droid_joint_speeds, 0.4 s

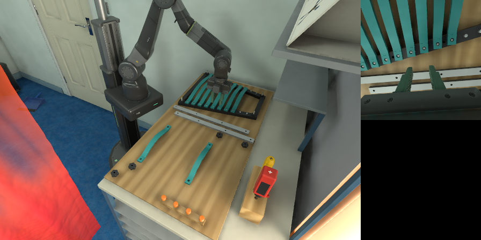R joints -31 37 86 0 57 104, 518 201 99, 1 0 -100, 95 30 1, 34. Torso joints 484. Base. Camera 1010 -538 745, -53 52 -67, 69 72 1

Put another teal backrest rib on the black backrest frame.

[0.41, -0.19, 0.33, 0.00, -0.14, -0.41, 0.69, 0.000, 0.000, 0.000, 0.000]
